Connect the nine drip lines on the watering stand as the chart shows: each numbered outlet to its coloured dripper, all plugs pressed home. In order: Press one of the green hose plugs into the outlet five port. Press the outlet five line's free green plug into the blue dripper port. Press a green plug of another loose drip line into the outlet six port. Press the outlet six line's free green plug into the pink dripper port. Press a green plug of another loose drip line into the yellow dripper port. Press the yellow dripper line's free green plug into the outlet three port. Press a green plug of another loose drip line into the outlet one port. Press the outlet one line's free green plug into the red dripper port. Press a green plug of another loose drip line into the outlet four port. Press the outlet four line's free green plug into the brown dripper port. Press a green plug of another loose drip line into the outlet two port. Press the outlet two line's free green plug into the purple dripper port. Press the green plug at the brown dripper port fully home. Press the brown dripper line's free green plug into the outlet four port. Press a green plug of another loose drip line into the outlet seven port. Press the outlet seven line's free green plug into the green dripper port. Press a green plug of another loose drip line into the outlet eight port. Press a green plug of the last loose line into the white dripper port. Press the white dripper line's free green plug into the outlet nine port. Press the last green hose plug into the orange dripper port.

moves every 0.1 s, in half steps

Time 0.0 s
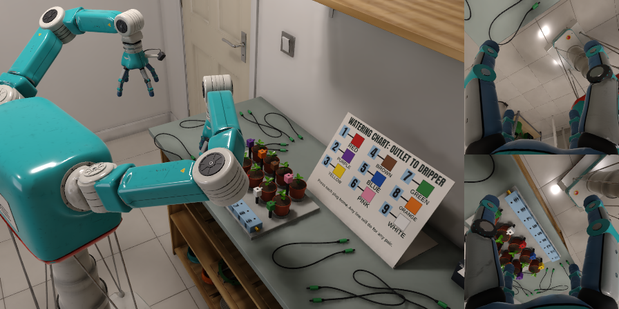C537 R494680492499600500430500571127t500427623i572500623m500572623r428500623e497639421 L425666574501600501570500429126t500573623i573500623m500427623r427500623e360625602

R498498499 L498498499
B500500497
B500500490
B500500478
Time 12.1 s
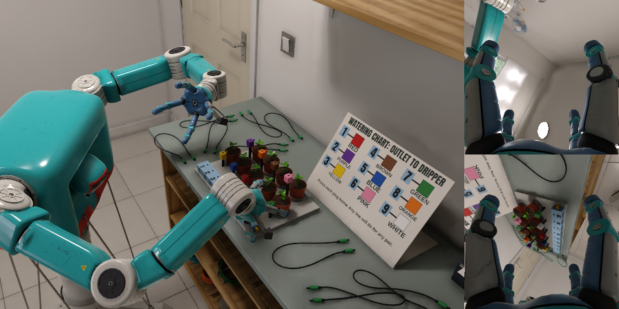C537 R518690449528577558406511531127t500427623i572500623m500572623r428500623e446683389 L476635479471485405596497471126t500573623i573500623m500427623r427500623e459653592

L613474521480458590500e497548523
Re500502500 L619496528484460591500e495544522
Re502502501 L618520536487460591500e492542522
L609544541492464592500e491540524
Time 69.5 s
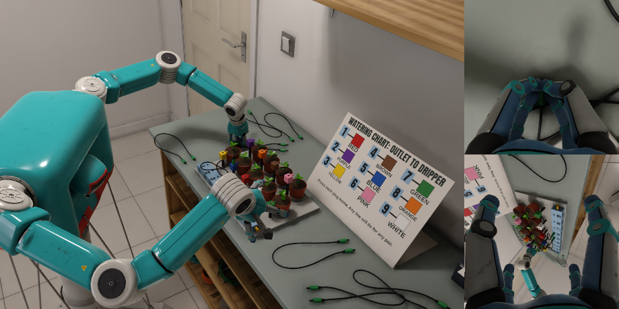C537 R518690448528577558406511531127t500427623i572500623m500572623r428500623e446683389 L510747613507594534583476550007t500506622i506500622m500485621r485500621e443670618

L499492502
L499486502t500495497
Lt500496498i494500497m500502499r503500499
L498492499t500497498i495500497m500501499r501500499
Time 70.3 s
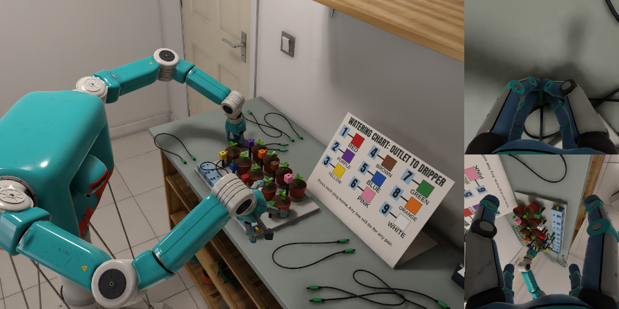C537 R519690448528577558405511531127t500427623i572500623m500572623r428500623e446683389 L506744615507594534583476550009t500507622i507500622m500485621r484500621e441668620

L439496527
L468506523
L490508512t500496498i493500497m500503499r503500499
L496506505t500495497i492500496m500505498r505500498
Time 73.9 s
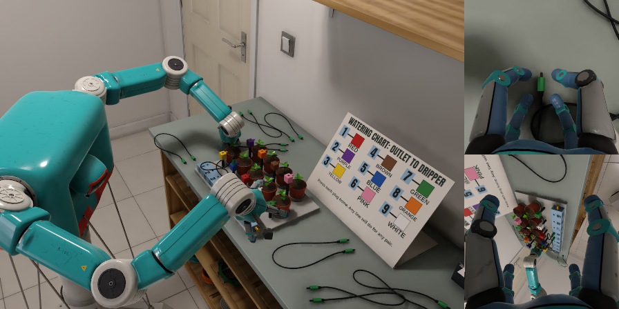C537 R518690448528577558406511531127t500427623i572500623m500572623r428500623e446683389 L500741610494572569566451557040t500527623i527500623m500473623r473500623e450671610

hold
Lt500495500i495500500m500505500r504500500
L499502502500502500500i494500500m500506500r505500500
L497508503498504499500t500494500r505500500
L497514503t500496500i496500500m500505500r505500500
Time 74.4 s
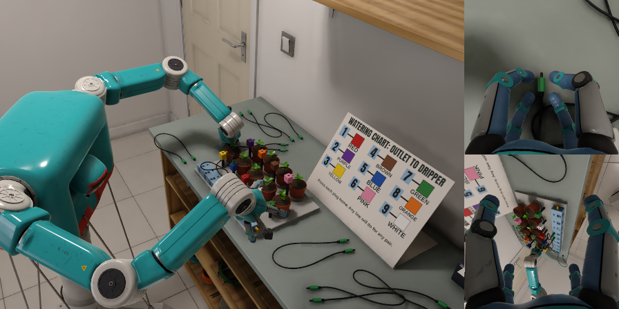C537 R519690448528577558406511531127t500427623i572500623m500572623r428500623e446683389 L499742610495572569567451556031t500522623i522500624m500478623r477500623e449672611

L499516502t500496499i494500498m500506498r505500498
L500516500t500499500i498500500m500502500r502500500
L497512500r501500500
L497506500
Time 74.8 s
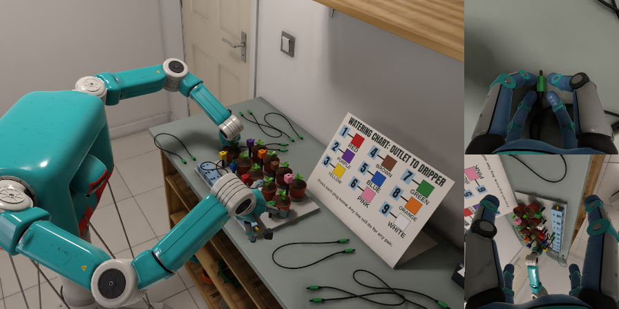C537 R518690448528577558406511531127t500427623i572500623m500572623r428500623e446683389 L500745610495572569566451556024t500519623i519500623m500482623r481500622e449674610

Lr499500501
hold
Lm500498501
L496504502500502503500t500497500i497500500m500501501r502500501
Lt500494497i491500496m500507497r507500497
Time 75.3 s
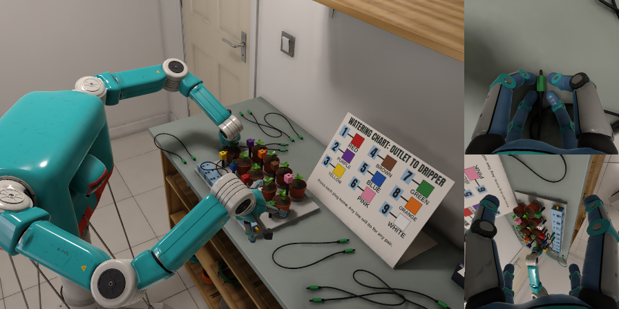C537 R518690448528577558406511531127t500427623i572500623m500572623r428500623e446683389 L500746610496572569567451556023t500519623i519500624m500483623r482500623e449674610

L496506502502500504500t500487494i482500491m500516492r516500492
L496506502t500482490i475500484m500524485r524500485
L496504502i480500487
L496504502t500492495i487500492m500518488r518500489
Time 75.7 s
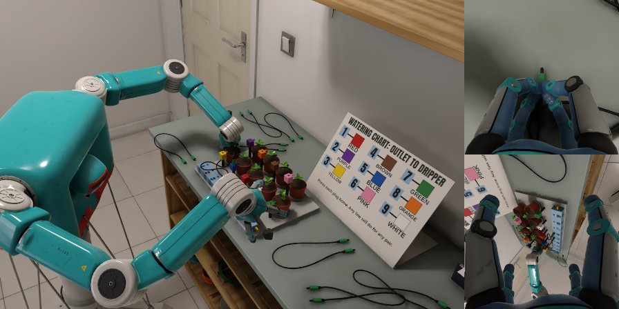C537 R518690448528577558405511531127t500427623i572500623m500572623r428500623e446683389 L500747610495572569567451556003t500507618i505500617m500490620r490500620e450674610

Lt500492496i486500492m500520488r519500488
Lt500491495i485500491m500521487r520500487
Lt500490494i484500490m500522485r521500485
L497502503t500489493i482500488m500524483r523500484
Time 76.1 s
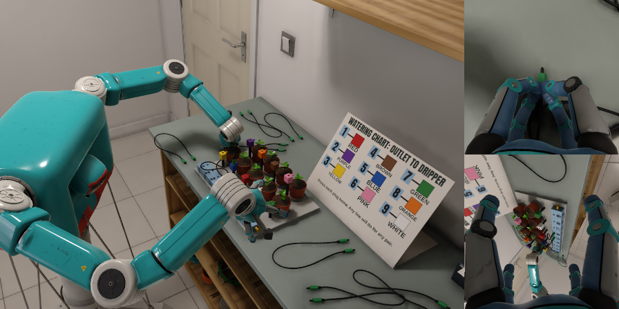C537 R518690448528577558406511531127t500427623i572500623m500572623r428500623e446683389 L500746610495572569567451556003t500507619i505500617m500491621r490500620e450674610

L497500503t500488492i481500487m500524482r524500483
L496490502
L496478502t500488492i481500486m500525481r525500482
L497466503
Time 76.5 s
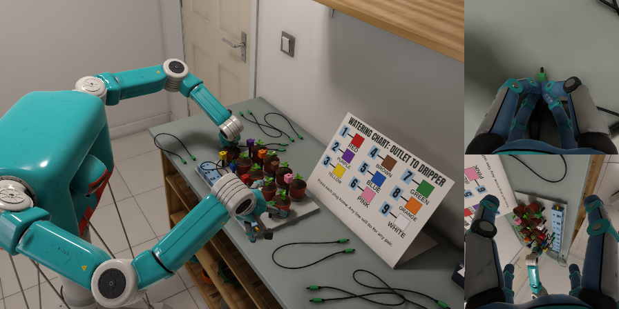C537 R519690449528577558405511531127t500427623i572500623m500572623r428500623e446683389 L499745610494572569568452556002t500506619i505500618m500491621r490500621e450673610

L499464502
L498476499i481500486
Lr525500481
hold
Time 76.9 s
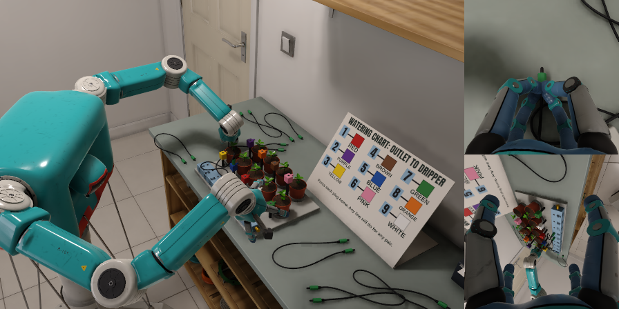C537 R519690448528577558406511531127t500427623i572500623m500572623r428500623e446683389 L499740610494572569568452556002t500506619i504500618m500491621r490500621e449671611

L499496502
hold
hold
Li481500486
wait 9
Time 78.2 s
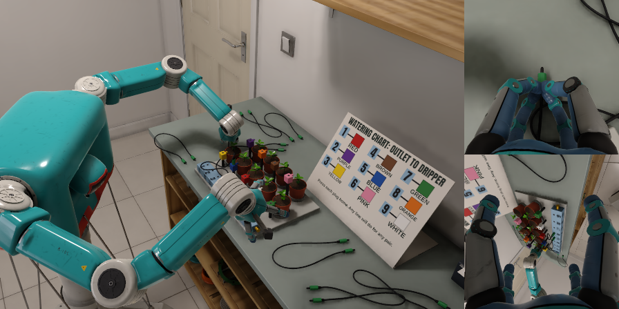C537 R518690448528577558406511531127t500427623i572500623m500572623r428500623e446683389 L499740610494572569568452556002t500506619i504500618m500491621r490500621e449671611

L492472494
L483446483500500497500e491462511
L467420468496494483500e481448523
L452406455493486468500
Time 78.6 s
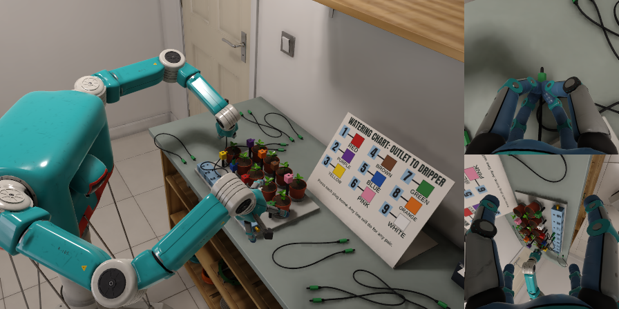C537 R519690448528577558405511531127t500427623i572500623m500572623r428500623e446683389 L496731607497573568564449557002t500506619i504500618m500491621r490500621e447664614

L442402444490482458500
L441406436486480454500e467448524
L446410427483476452500e477438509
L453414419480472449500e487438497
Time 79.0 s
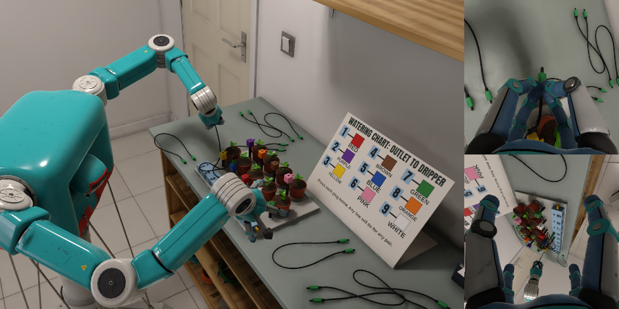C537 R518690449528577558405511531127t500427623i572500623m500572623r428500623e446683389 L485711593513578562536438570002t500506619i504500618m500491621r490500621e440652619

L469422409473470444500t500487492e499450486
L489432400469468443500e513452472
L511442392465468445500m500525481e529460456
L528454391464470449500t500487491i480500486m500526481e540478445
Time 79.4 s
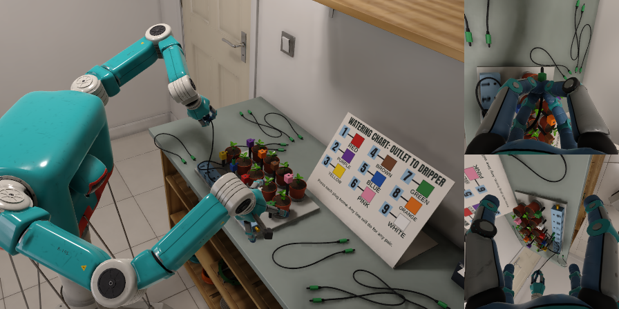C537 R518690448528577558405511531127t500427623i572500623m500572623r428500623e446683389 L483697572534580550494449586002t500506619i505500618m500491621r490500621e442642613

L542464392461470453500r526500481e544492443
L554470397459472456500
L567478403456472459500i480500485m500526480
L577486410455474460500t500486491i479500485r526500480
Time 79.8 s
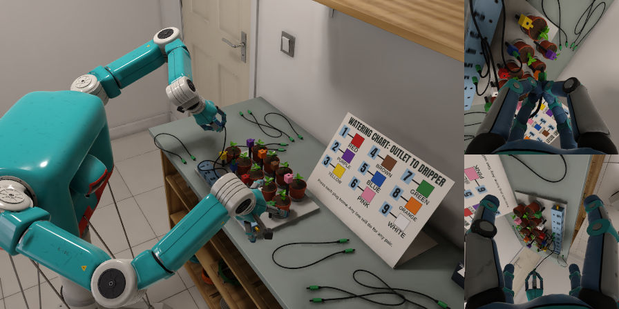C537 R518690448528577558406511531127t500427623i572500623m500572623r428500623e446683389 L495691549551578535463483591002t500506619i504500618m500491622r490500621e452642600

L588498422455476463500
L597508433456478469500
L605518442458480473500t500486490i479500484m500527479
L607524449461482475500r527500480
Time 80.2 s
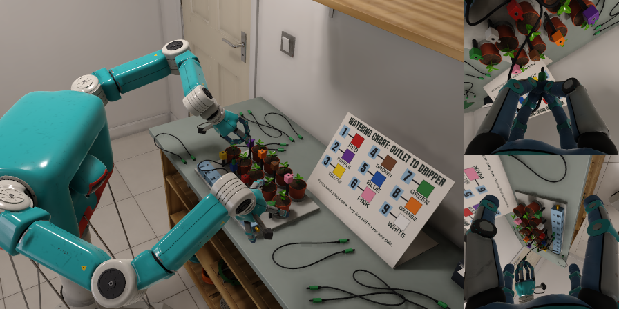C537 R518690448528577558406511531127t500427623i572500623m500572623r428500623e446683389 L516692533565573521448522583002t500506620i504500619m500491622r490500621e459650591

L608530454462484477500
L606536460465486479500
L593540466472490484500r527500479
L577542473480494489500
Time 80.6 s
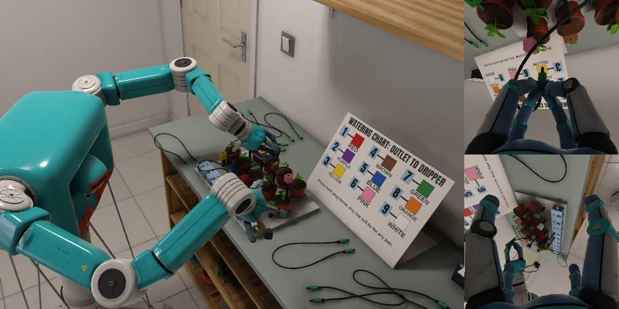C537 R519690448528577558406511531127t500427623i572500623m500572623r428500623e446683389 L539700524573568511445549568001t500506620i504500619m500491622r491500622e464661581

L554540482
L532536490497500497500
L514522496
hold
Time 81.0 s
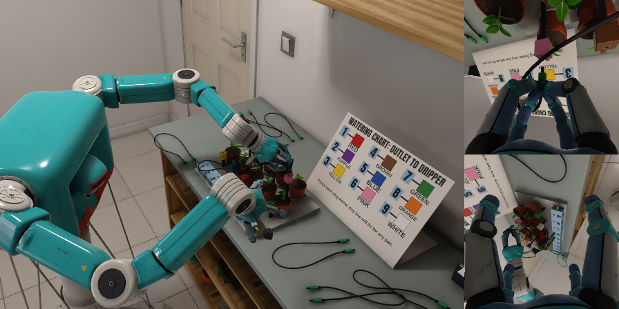C537 R519690448528577558406511531127t500427623i572500623m500572623r428500623e446683389 L547707521574566508445553565001t500506620i504500619m500491622r491500622e465667575

L499498502
hold
hold
hold
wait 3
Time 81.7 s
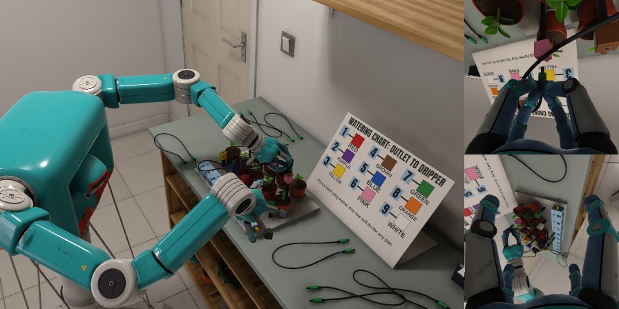C537 R518690448528577558406511531127t500427623i572500623m500572623r428500623e446683389 L547708521575566508446553565001t500506620i504500619m500491622r491500622e465667575

hold
hold
hold
hold
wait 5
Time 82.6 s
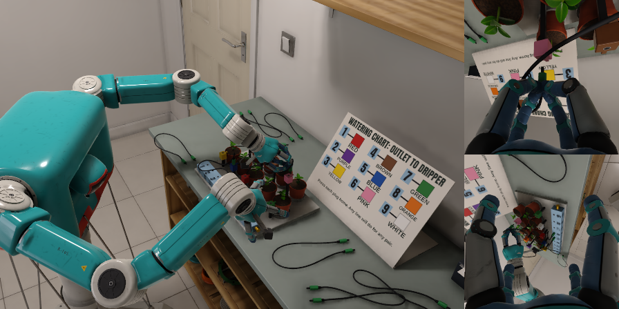C537 R518690448528577558406511531127t500427623i572500623m500572623r428500623e446683389 L547707521575566508446553565001t500506620i504500619m500491622r491500622e465667575

hold
hold
hold
hold
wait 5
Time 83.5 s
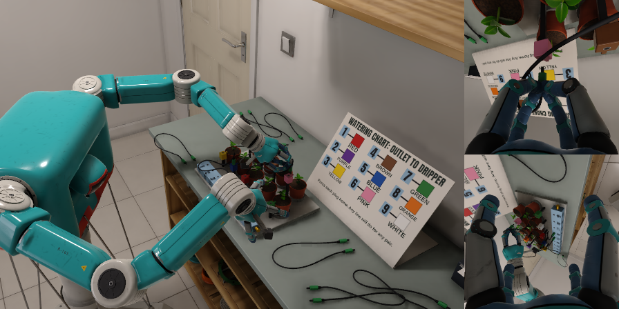C537 R518690448528577558406511531127t500427623i572500623m500572623r428500623e446683389 L547707521575566508446553565001t500506620i504500619m500491622r491500622e465667575

hold
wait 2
L493500496501500496500
L487504494501500493500
L488502495
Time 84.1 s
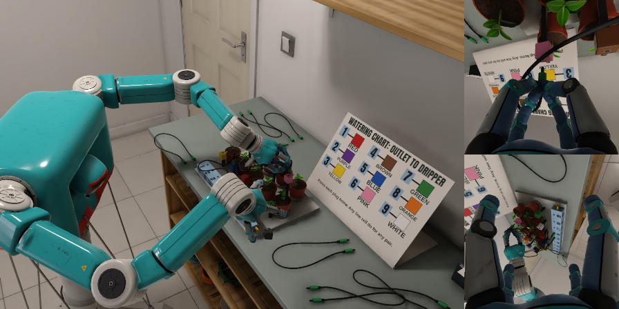C537 R518690448528577558406511531127t500427623i572500623m500572623r428500623e446683389 L546708520576564509447554565001t500506620i504500619m500491622r491500622e465668576

hold
hold
hold
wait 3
L498498509501500498500
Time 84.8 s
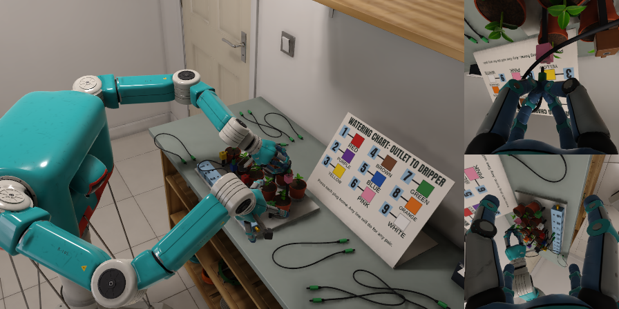C537 R518690448528577558406511531127t500427623i572500623m500572623r428500623e446683389 L546708520576564509447554565001t500506620i504500619m500491622r491500622e465668576

L497500516504500498500
L499500514
hold
L497496500
